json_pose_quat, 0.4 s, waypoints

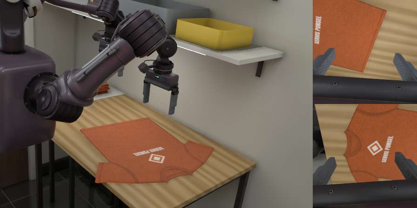R 443 -257 270, 0 0 -100, -1 100 0, 110. L 503 74 298, 0 0 -100, 1 100 0, 110. Base. Camera -406 -981 722, 70 61 -37, 68 -72 10
{"right": {"position": [0.443, -0.257, 0.270], "rotation": [0.001, 0.003, -1.000, -0.002], "gripper": 0.110}, "left": {"position": [0.503, 0.074, 0.298], "rotation": [0.001, -0.005, -1.000, -0.001], "gripper": 0.110}, "base": [0.000, 0.000, 0.000]}

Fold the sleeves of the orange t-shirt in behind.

{"right": {"position": [0.437, -0.260, 0.246], "rotation": [0.000, 0.081, -0.997, -0.002], "gripper": 0.105}, "left": {"position": [0.501, 0.079, 0.271], "rotation": [-0.002, -0.106, -0.994, -0.003], "gripper": 0.105}, "base": [0.000, 0.000, 0.001]}
